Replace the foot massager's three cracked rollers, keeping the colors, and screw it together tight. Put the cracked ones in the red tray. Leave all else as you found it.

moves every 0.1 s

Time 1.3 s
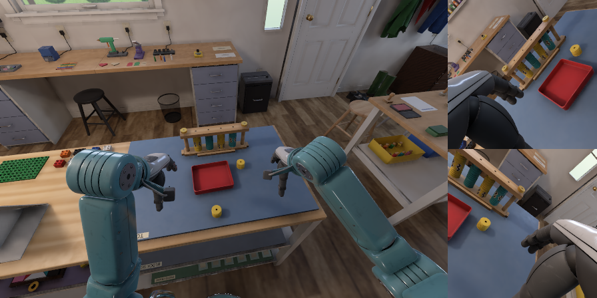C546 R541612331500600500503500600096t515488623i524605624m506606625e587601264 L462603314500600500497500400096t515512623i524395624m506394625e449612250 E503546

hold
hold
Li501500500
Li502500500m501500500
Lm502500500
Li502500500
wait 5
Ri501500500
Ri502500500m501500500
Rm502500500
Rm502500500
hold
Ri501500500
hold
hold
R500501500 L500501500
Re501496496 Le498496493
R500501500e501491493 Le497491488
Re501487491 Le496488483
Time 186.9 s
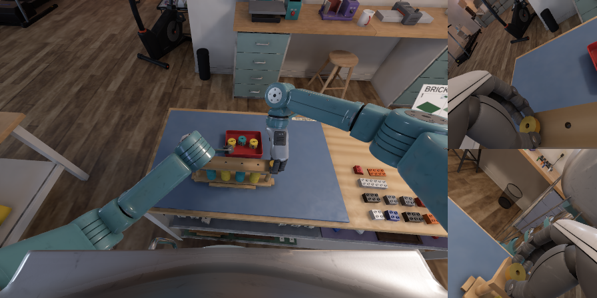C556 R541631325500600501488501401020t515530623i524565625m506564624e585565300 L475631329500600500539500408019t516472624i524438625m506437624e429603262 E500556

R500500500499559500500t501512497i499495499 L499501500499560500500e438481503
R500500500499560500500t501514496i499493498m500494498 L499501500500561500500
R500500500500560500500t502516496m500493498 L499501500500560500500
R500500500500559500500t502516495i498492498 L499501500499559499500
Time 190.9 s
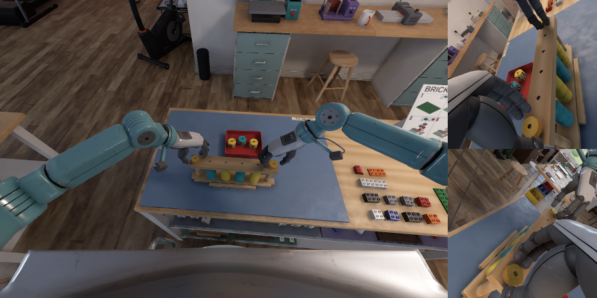C556 R541630325500600501402500481037t515521624i524573625m506573625e611569281 L475630329500600500423500436037t515479624i524427625m506428625e400586269 E500556

R499499501500440500500 L499500502500439500500
R499500501500439499500 L500500501501439500500
R500500500500439499500t500501500i500499500m500499500 L500500500501439500500i500501500
R500500500500439499500t500505500i500495500m500493500e455490529 L500500500500439501500t500494501i500505500m500506501
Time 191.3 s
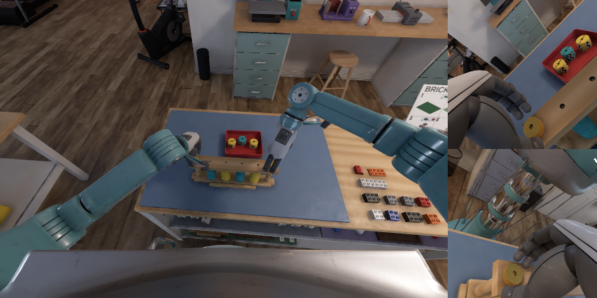C556 R541630325499600501452500412037t515521624i524573625m506573625e593569295 L475630329501600500501500400037t515479624i524427625m506428625e417600262 E500556

R500502501500440499500m500495500 L501502500500440501500t500490501m500510501
R500503501500457499500i500495500m500495500e473488516 L502504499500457501500i500505500m500504500
R501504500500480498500t500504500i500495500m500495500 L501504498500480501500t500501500i500505500m500505500
Ri500495500 L500503499t500500499i500503500m500501500
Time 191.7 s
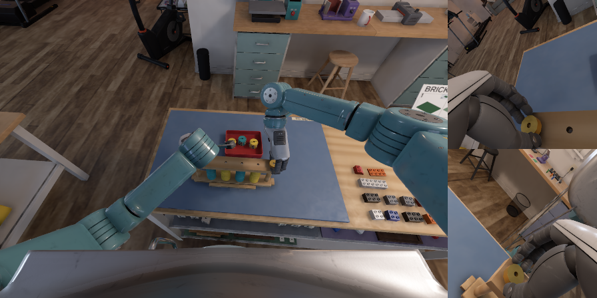C556 R541631325499600500509500400027t515525624i524568625m506567625e581564302 L475630329501600500557500418025t515473625i524433625m506434625e436604263 E500556

Rt500504500i500496500 L500502500t501492498i500502499m500504499
Rt500504500i500499500m500500499 Lt502483496i499504498m500506497
R500501501500501500500t500505499i499497499m500497499 L501500501499501500500t502479494i499506498m499508496
R499501500500518500500t501513497i499494498m500494498 L500500501500518500500m499508497
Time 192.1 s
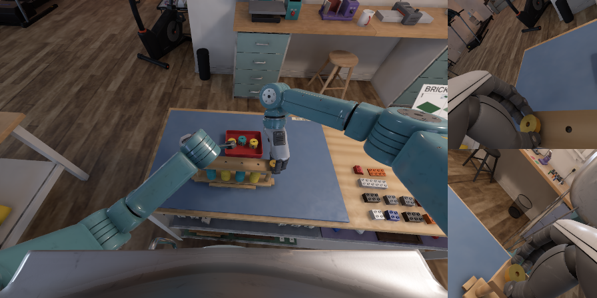C556 R541631325500600500511500401022t515528625i524565626m507565625e581564302 L475631329500600500558500419020t515472624i523435625m506437625e436604263 E500556

R499501500501541500500t502519494i498490497m499490497e525503489 L500500501500541500500t501480494i499507498m499509497
R500501499500555500500m499492497 L499500500500555500500t501481494
R500501499500559501500t503520494i498489497m499492497 L500500500500560500500e438479505
R500500500500560501500 L500500500500561500500
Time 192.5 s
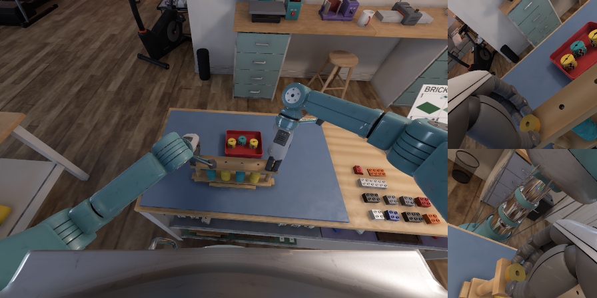C556 R541631325500600501444501417018t514529624i524563625m506562625e594567295 L475631329499600500492500400020t516471624i523436624m505437625e416599262 E500556

R500500500500560500500 L500500500500561500500
R501500500500558500500t504519494 L500500500499559499500
R501500500500556501500t504517495i499490497m500494498 L500500500499556499500
R500500501500554501500i499491497 L500500500500553499500
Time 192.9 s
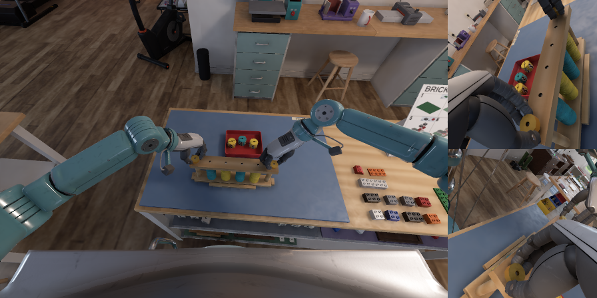C556 R541631325501600500401501488018t514529624i524564625m506561625e612568281 L475631329499600500420499440019t516471624i523436624m505437625e400586270 E500556

R500500500500550501500t503515495m500495498e521501472 L500500501500551499500
R499500499500548501500t503514496e511517469 L499500501499550499500
R498500500500549501500e498535465 L500500501499550499500t499482494
R499500500500551501500i498492498e487545465 L500500500500551500500
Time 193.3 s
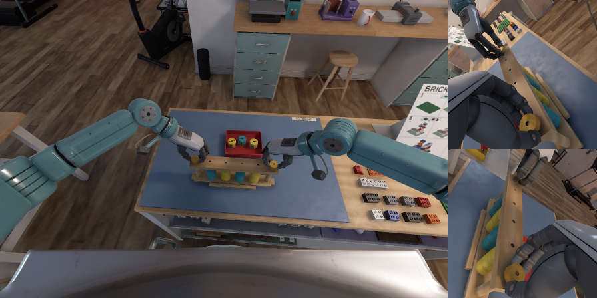C556 R541631325501600500417501556018t514528624i524563625m506561625e617575268 L475631329500600500400500509019t516471624i523435625m505437625e405579281 E500556

R499500500500555500500t504517495i498492498 L500500500500554500500
R499500501500559500500 L500500500499558500500
R499500501501560500500t504516495 L500500500499560501500e552478532
R499500501501561500500t504515496 L499500500500560501500
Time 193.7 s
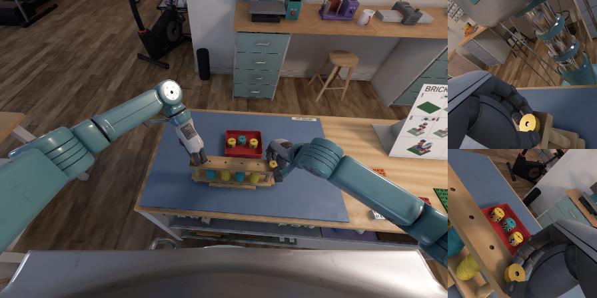C556 R541631325500600500485500599018t514529624i524563625m506561625e605592260 L475631329501600500439501579019t515471624i523436625m505437625e423572295 E500556

R499500501500561500500 L499500500500560500500
R499500501499560499500t504513497i499493498m500496499 L500500500500559500500t499484495i499506498e545480513
R498500500499545499500t502506498i499497499m500498499 L499500500500544501500t500492498i500503499m500504498
R498500500500524499500t500501500i500501500m500501500 L499500500500524501500t501500500i500499500m500499500
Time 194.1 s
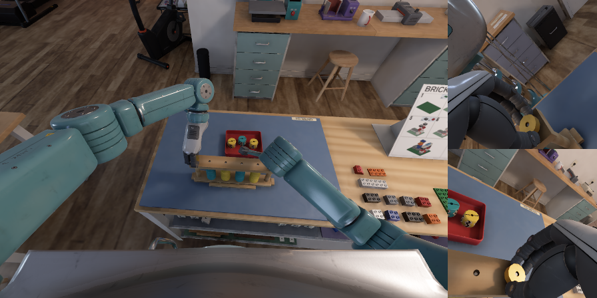C556 R541631325499600500556500583019t514528624i524563625m506561625e581603261 L475631329501600500508500600020t514471624i523436624m505437625e441565301 E500556

R498500500500509499500t500499500i500501500m500501500 L499500500500509500500t501501500i500498500m500499500
R498500500499503499500t501499500i500502500m500502500 Lt501501500i500497500m500498500
Rt501498500i500502500m500502500 Lt500501500i500497500m500498500
Rt501496500i500504500m500504500 Lt500503500i500496501m500496500
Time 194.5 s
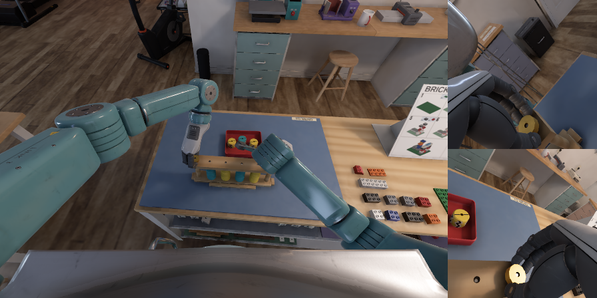C556 R541631325500600500567500574023t513526624i524565626m506564625e578604261 L475631329500600499522501598024t515473624i523433624m505434625e442564301 E500556

Rt501492500i500508500m500510500 L501500500t500506500i500494501m500492500
Rt502493500 Li500496501m501492500
Rt501497500m501506500 Li500497500m501496500
Rt501501500
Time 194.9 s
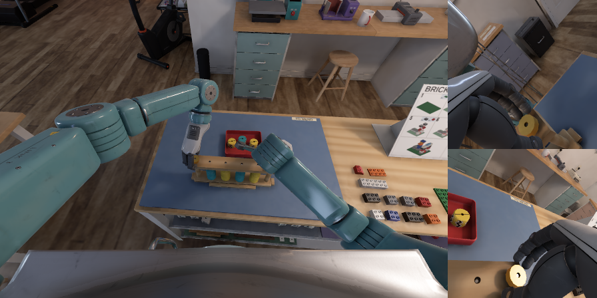C556 R541631325500600500567500574038t514519624i524572626m506573625e578604262 L475631329500600499521501598036t515478624i523428625m506426625e442564301 E500556

R500500500500493500500 L500499500501493500500
R501497500500471500500 L500497500501471500500
R501495500500450500500e555482493 L500496500500450500500e463506495
R500496500500441500500e564472494 L500497499499441500500e452509490
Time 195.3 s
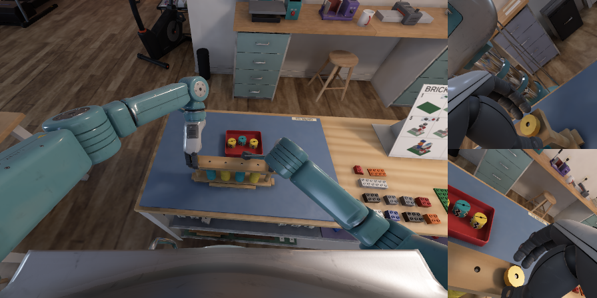C556 R541630325500600500534500594037t515521624i524573626m507573625e590601260 L475630329500600500483500599037t515479624i523428625m506427625e434566300 E500556

R499499499500439500500e561465497 L499498500500440500500
R499500499499439501500 L499500500500440500500
R500499499499440501500 L499500500500440499500
R501498500500442501500 L500500500500442499500
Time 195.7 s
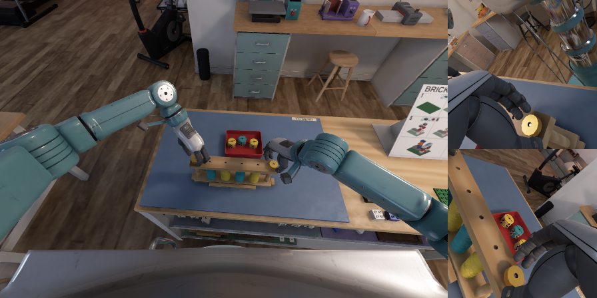C556 R541630325501600499459501591037t515521624i524573626m507573625e612585262 L475630329499600500419499559037t515479624i523428625m506427625e412571291 E500556

R500499500500444501500e522456527 L500500500500444499500
R500499501500448502500e512456535 L500500499500447499500
R502499503500451501500 L501500499501450499500e477514471
R502499502499450501500 L502500499501450499500e494534464
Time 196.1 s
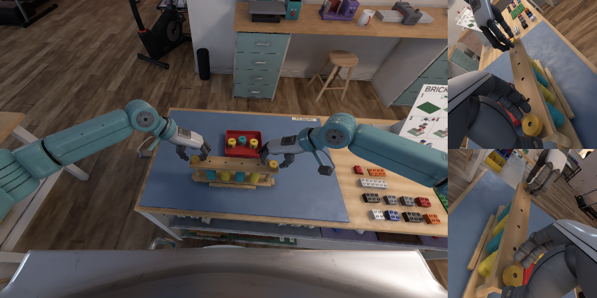C556 R541630325501600500406501535037t515521624i524573626m507573625e617570274 L475630329499600500401499483037t515479624i523428625m506427625e398575278 E500556

R500500500499446500500 L501500500500447499500e510546460
R500499500500443500500 L499500501500443500500
R499499500500441500500 L499500501500440500500
R499500501500440500500 L500499501501439500500
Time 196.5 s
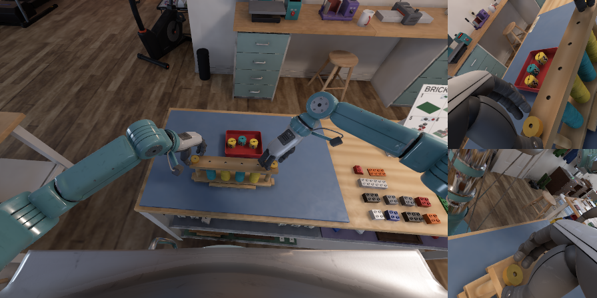C556 R541630325500600501415500448037t515521624i524573626m507573625e604570287 L475630329500600499451500413037t515479624i523428625m506427625e405592265 E500556

R500500501500439500500 L500500500501439500500
R500500500500439499500t500505500i500494500m500495500e455490531 L500501500500439501500t500494500i500504500m500505500
R500502500500439499500m500490500 L500502500500439501500i500510500m500510500
R501503501500450499500i500494500m500493500e468488518 L501503499500450501500m500505500
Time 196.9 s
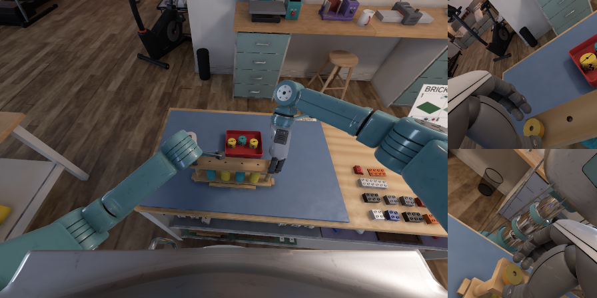C556 R541630325499600500487500401030t515524624i524569626m507569625e585567299 L474630330501600500537500407030t514476624i524431625m506431625e428603262 E500556

R501503501500474499500t500504500i500494500m500495500 L502504498500473501500t501500500i500504500m500505500
R501503500501492499500t500504500m500497500e495494505 L501504499t501498500i500499500m500501500
Lt502488497i500503499m500505498
Rt500499500m500499500 Lt502478494i499508497m500509496
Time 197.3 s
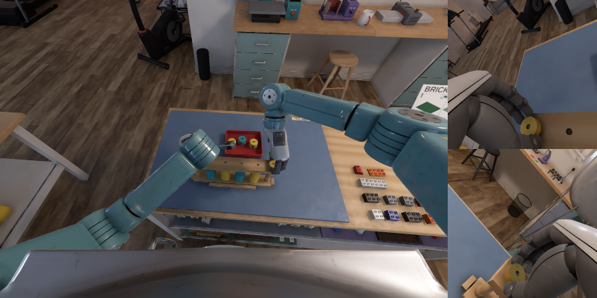C556 R541631325499600500510500401022t515527624i524565626m507564625e581564302 L475631329500600501558501419024t515474624i524435625m506436625e436604263 E500556

Rt501509498i499494498m499496498 Lt503472490i498512496m499512495
R500501501500511499500t502520493i498489496m499491496 L500500501499511500500
R500501500500534500500t503529490i498486495m499488495 L500500501499532500500t502474490i498512496m499512495
R500501500500553500500 L499500500500549500500t502474491
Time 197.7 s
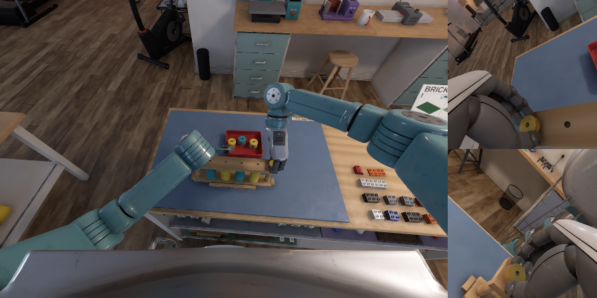C556 R541631325500600500498500400019t515529624i524563625m506562624e584566300 L475631329500600500548500412019t516471624i523437624m505437624e430603262 E500556

R500500500500559500500i498486495 L499500500500556500500
R500500500500560500500 L500501500500558500500e443476507
R500501500500561501500t504524492i497487496m500490496 L500501500500558500500
R500501500500560501500t504521493i498488497m500491497 L500500500500557500500
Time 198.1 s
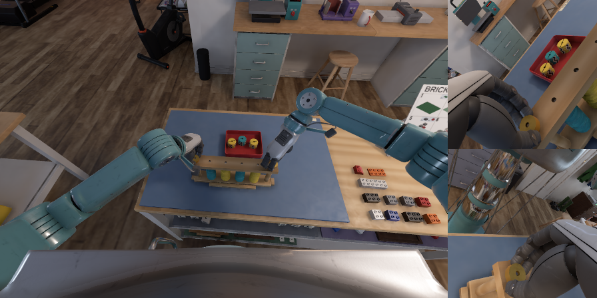C556 R541631325501600500416501445018t514529624i524563625m506562624e603569289 L475631329499600500460500408018t517471624i523437624m505437624e408595264 E500556

R500500500500559501500t504519494i498490497m500493497 L499501500499556499500t500474490
R500500500500557500500t503515495i498491497m500494497e532494469 L499501501499554499500
R500501500500552501500t503513496i498492497m500495498 L499500501500550499500
R499501500500549501500t502511497i499493498m500496499e513514470 L499500501500547499500
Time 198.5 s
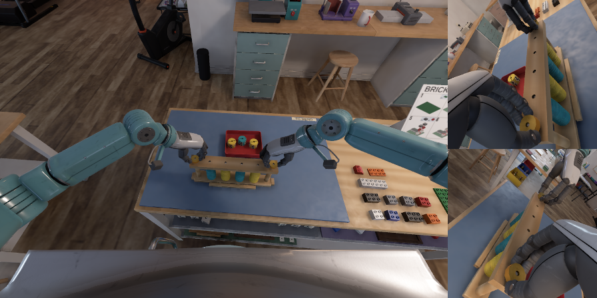C556 R541632325501600500403501524019t515529624i524563625m506562624e616568276 L475631329500600500408500462018t516470624i523437625m505437624e400582273 E500556

R499500500500549501500t503514496i499492498m500495498e499536464 L499500501500548500500
R499500500500551500500t503520494i498489497m499493497e487547463 L500500501500549500500
R499500500500550500500t504521494m499492497 L500500501499547500500t499475491
R500500501501545500500t504520494i498490497 L499500501499543500500
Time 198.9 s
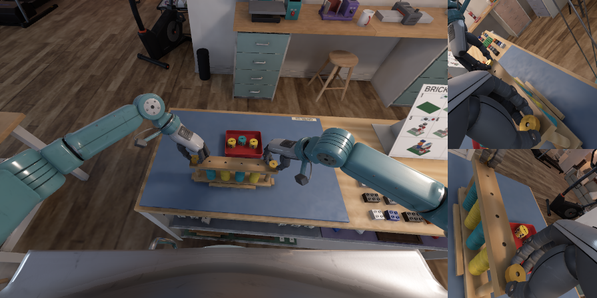C556 R541631325500600499442501581018t513529624i524562625m506562625e613583263 L475631329500600500404500528018t517470624i523437625m505437624e408578285 E500556

R500500501501541500500t505519494m500493497 L500500501500541500500
R499500501500539500500t505517495i498491497 L500500501500539500500
R499500500500539500500t506516495m500494497 L499500500500538500500
R500500500500539499500t507515496i498492498m500494498 L499500500500538500500
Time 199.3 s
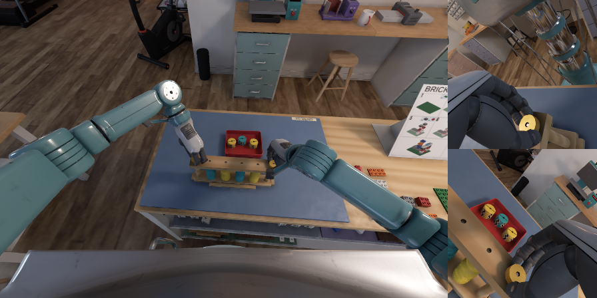C556 R541631325499600500496500600019t512529624i524562625m506563625e602595259 L475631329501600500435500576018t517470624i523437625m505437624e422573294 E500556

R500500500500539499500i499493498 L500500500500539501500t498476491
R499500500499539499500t508516496i499492498 L500500500500539501500
R499501500499530500500 L499500500500530500500t495476491i499513496e524488509
R499500500499515499500t510515496i498494498 L499500500500515500500
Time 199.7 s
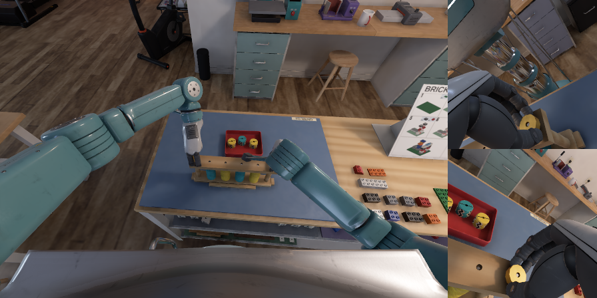C556 R541631325499600500542500591019t512528624i524561625m507564625e586602259 L475631329500600500477500597018t520470624i523436625m505438624e435569299 E500556

R500500500499505499500t508513496i498496498
Rt508511498i499497499m499494498 Lt492476491
hold
R500500500500506500500t507516496i499495499m499492497 L498500500500507500500
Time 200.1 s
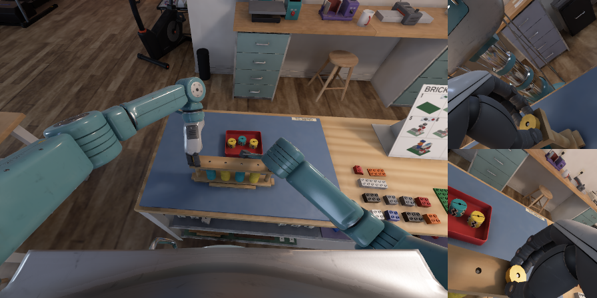C556 R541631325500600500549500587019t514528624i524561625m506564625e584603260 L475631329500600500485500599018t519470624i524436625m505438624e436568299 E500556

R500501500500518500500t507517495i498494498 L499500500500518500500e510492505
R500501500500520500500t506515496i498495498m500493497 L498500500500520500500t492477491m501509496
R500500500500511499500t507512497m500495498 Lt498479493
Rt508511497i498496499 Lt498480493i498513496m501506497
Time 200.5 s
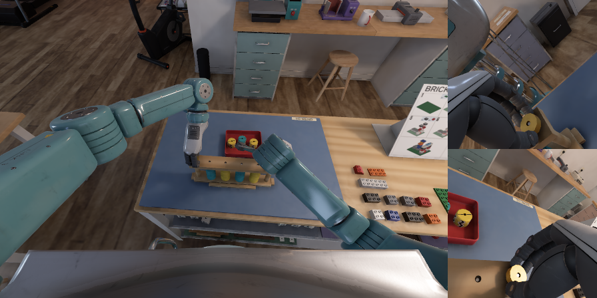C556 R541631325500600500566500576019t513528624i524561625m506563625e578604261 L476631329501600499505501600017t513469623i524435625m505440624e439566301 E500556

Lt498481494
Rt508513497 Lt498482494m501505498
R501500500500507500500t508514496m500494497 Lt498483494i499512496
R500500501500518500500t508513496i499495498e473505498
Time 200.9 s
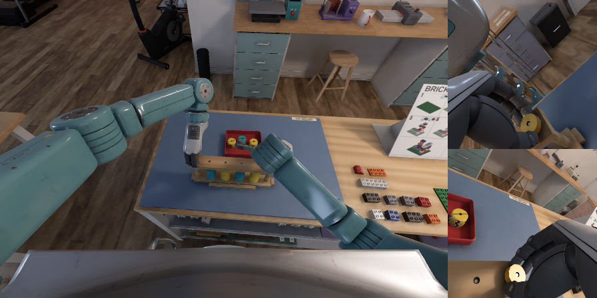C556 R541631325500600500571500571019t515528624i523563626m506562624e576605261 L475631329501600500505500600018t513470624i523436625m506440624e439566301 E500556

R499500501500520500500t507513497e460509491
Rt507515496i499492498m500496499
R499501500t508521494i498490497m500493498
Rt509523492i498489496m500491497 L497500501
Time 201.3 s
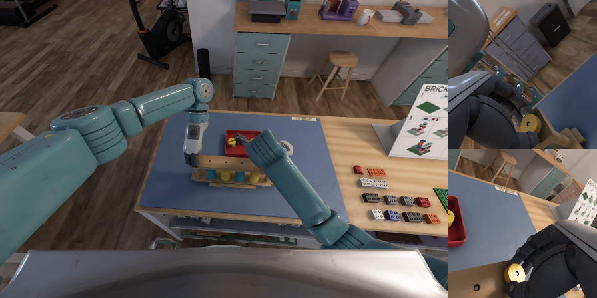C556 R541631325500600500580500560018t513528624i524562626m506562625e567607258 L475631329501600500505500600018t513470624i524436625m506440624e439566301 E500556

Rt509521493m500492497
Rt509519494i498490496m500493497
R498500501500507500500t509517495i498491497m500494498e481502496
R498500502500518500500t509516495e456502491
R498500501500520500500i498492498m499495498e455500492 Lt499482494m500504498
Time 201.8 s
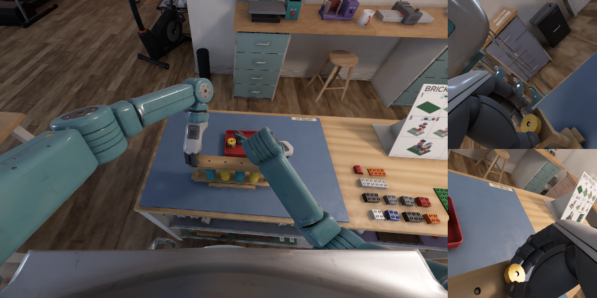C556 R541631325500600500586500550019t512528624i524562625m507562625e558608256 L475631329500600500505500600018t513471624i524436625m506440624e439566301 E500556

R498501500500511500500t511515496i498493498
R499501500
hold
Lt500481494i498512496
Rt506507499i499496499m500497499
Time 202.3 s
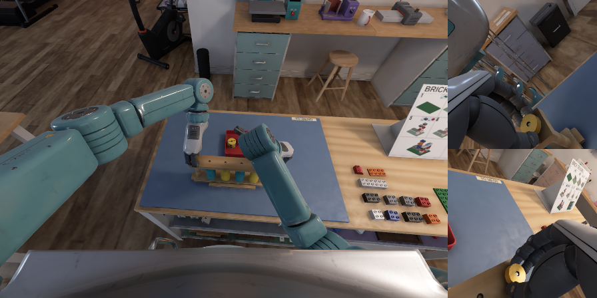C556 R541631325500600500591500542019t512528624i524562625m506563625e553608255 L475631329501600499505501600018t513470624i524436625m506440624e439566301 E500556

Rt499500500i500499500m500499500
Rt498499500i500501500m500501500
Rt497499499i500503500m500502500 Lt500480493i499513495m501506497
Rt498499500i500503500m500503500
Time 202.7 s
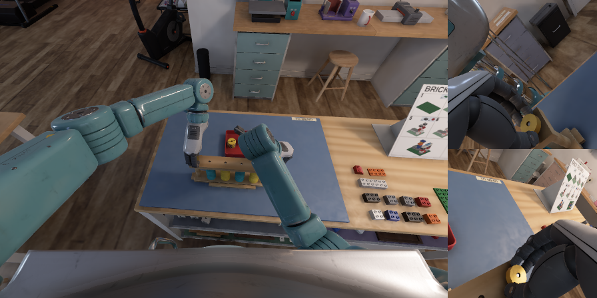C556 R541631325500600500591500542022t513526624i524562625m506564625e553607255 L475631329501600499505501600018t513470624i523435625m506439624e439566301 E500556

Rt499498500i500504500m500503500 Lt501479493i499514496
Rt500493500i500509500m500507500 Lt501478492m500507497
Rt502493500 Lt501477491i498515495
Rt503494500 Lt501477492
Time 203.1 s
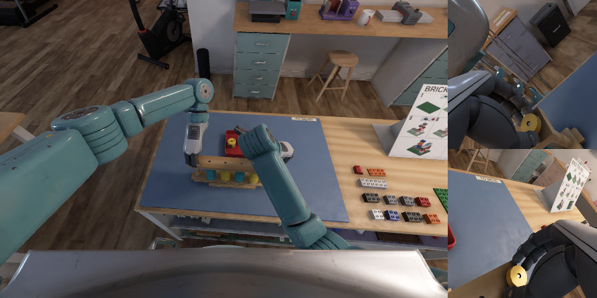C556 R541632325500600500591500542035t513521624i524571625m506571625e553607255 L475631329501600499505501600017t514470624i524435625m506439624e439566301 E500556

Rt502499500m500502500 Lt500479493i498514495m500506497
R499498500500488500500t501502500 Lt500480493
R499495501500466500500e541504494 Lt500481494
R500496500500449500500t501506500i500494500m500495500e561502491 Li498513496m500505498
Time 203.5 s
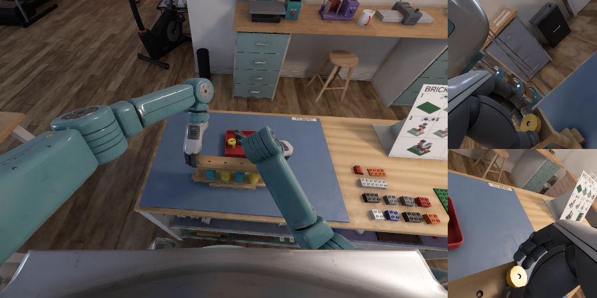C556 R541630326500600500580500560037t515520624i524573625m506572625e560608254 L476631329501600499505501600018t514470624i524436625m506439624e440566301 E500556

R501500499500443500500t500511500i500490500e565497487
R499502499500455500500i500495500
R498503499500477500500t500499500i500494500m500495500
Rm500495500
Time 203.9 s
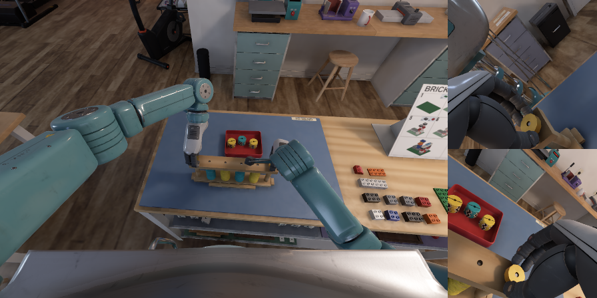C556 R540631325500600500531500595024t516527625i524566625m506567625e580607251 L475631329501600500505500600018t514470624i523435625m506439624e439566301 E500556

Rt500504499i499497499m500499499
R500501501t501520495i498493497m500494497
Rt503534488i498486495m500488494
R500500500500506500500t504536485i498483494m500485494 Lt501482494
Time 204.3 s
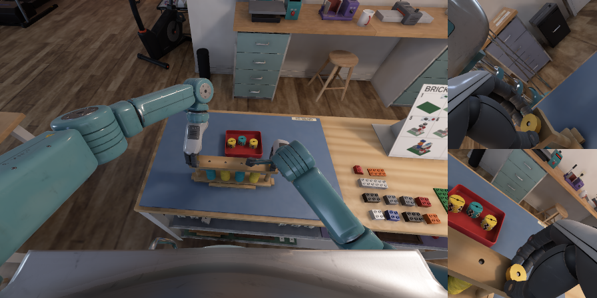C556 R541631325500600500530500595019t516529624i523563625m506564624e580607250 L475631329501600499505501600018t514470624i523435625m506439624e439566301 E500556

R501499501500516500500t504537483i497481493m499484493
R500500501500523500500t504538481i496481492m499483492
R500500501500526499500t504535484i497484494m499484493 Lt501481494
R501500500500522499500t506530487i498488495m499487494
